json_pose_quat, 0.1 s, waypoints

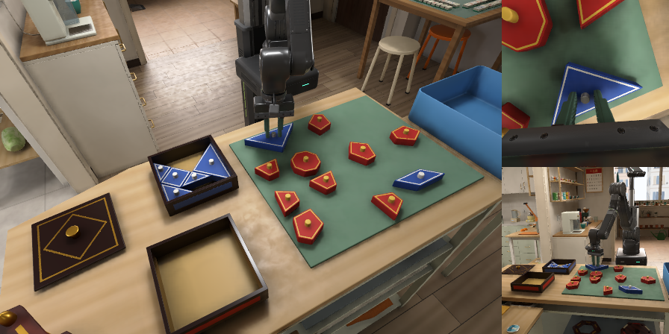R 445 -253 45, 0 0 -100, -41 -91 0, 25. Base. Camera 1046 -599 616, -64 28 -72, 45 89 -6
{"arm": {"position": [0.445, -0.253, 0.045], "rotation": [0.000, 0.978, -0.209, 0.000], "gripper": 0.025}, "base": [0.000, 0.000, 0.000]}

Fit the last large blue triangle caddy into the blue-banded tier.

{"arm": {"position": [0.445, -0.253, 0.044], "rotation": [0.000, 0.978, -0.209, 0.001], "gripper": 0.000}, "base": [0.000, 0.001, 0.000]}
